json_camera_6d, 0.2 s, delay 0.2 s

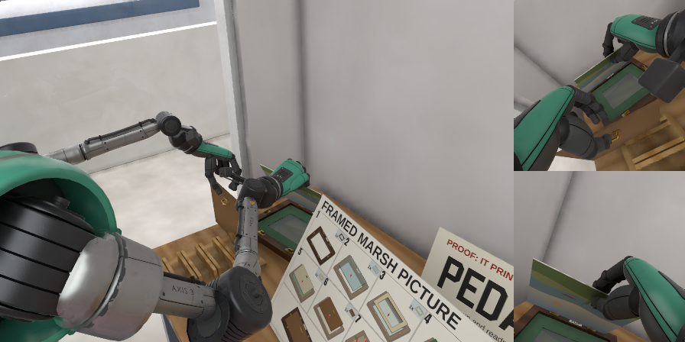R 95 33 1101, 31 36 88, 57 -81 13, 0, tips 14 42 124, 24 53 125, 7 54 125, -10 43 56, -22 42 51. L -80 42 1102, 17 93 32, -86 29 -41, 23, tips 15 -27 124, 24 -65 126, 6 -66 125, -10 -40 67, -21 -39 60. Base. Camera 714, -8 -88 -46
{"right": {"position": [0.095, 0.033, 1.101], "rotation": [-0.758, -0.467, 0.455, 0.574, -0.809, 0.125], "gripper": 0.000, "thumb": [0.014, 0.042, 0.124], "index": [0.024, 0.053, 0.125], "middle": [0.007, 0.054, 0.125], "ring": [-0.010, 0.043, 0.056], "little": [-0.022, 0.042, 0.051]}, "left": {"position": [-0.080, 0.042, 1.102], "rotation": [0.477, 0.204, -0.855, -0.863, 0.293, -0.411], "gripper": 0.023, "thumb": [0.015, -0.027, 0.124], "index": [0.024, -0.065, 0.126], "middle": [0.006, -0.066, 0.125], "ring": [-0.010, -0.040, 0.067], "little": [-0.021, -0.039, 0.060]}, "base": [0.000, 0.000, 0.000]}

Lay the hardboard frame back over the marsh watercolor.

{"right": {"position": [0.094, 0.033, 1.101], "rotation": [-0.758, -0.467, 0.454, 0.574, -0.810, 0.125], "gripper": 0.000, "thumb": [0.019, 0.058, 0.118], "index": [0.022, 0.046, 0.123], "middle": [0.006, 0.045, 0.120], "ring": [-0.010, 0.043, 0.056], "little": [-0.021, 0.041, 0.052]}, "left": {"position": [-0.077, 0.067, 1.114], "rotation": [0.483, 0.202, -0.852, -0.859, 0.296, -0.418], "gripper": 0.008, "thumb": [0.015, -0.035, 0.124], "index": [0.024, -0.055, 0.126], "middle": [0.006, -0.059, 0.125], "ring": [-0.010, -0.041, 0.067], "little": [-0.021, -0.039, 0.060]}, "base": [0.000, 0.000, 0.000]}
